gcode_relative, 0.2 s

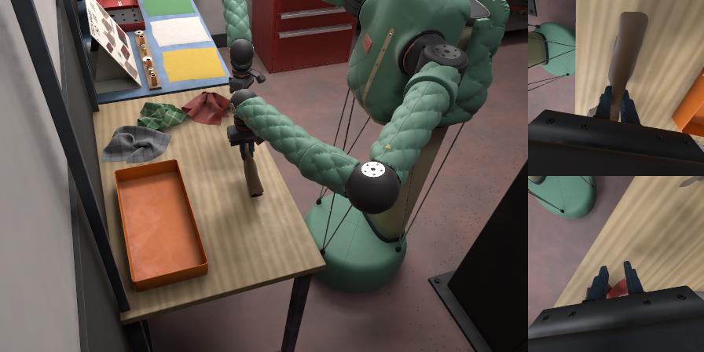R 568 -139 963, 0 14 -99, 64 76 11, 28. L 631 135 978, -6 0 -100, 100 0 -6, 16. Base. Camera 966 1176 2011, -25 -65 -72, -95 31 5

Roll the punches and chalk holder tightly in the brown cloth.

T1 G91 G1 X0.1 Y0.0 Z-0.1
T2 G91 G1 X8.2 Y16.7 Z2.3 A-0.2 B1.1 C0.0 S0.0
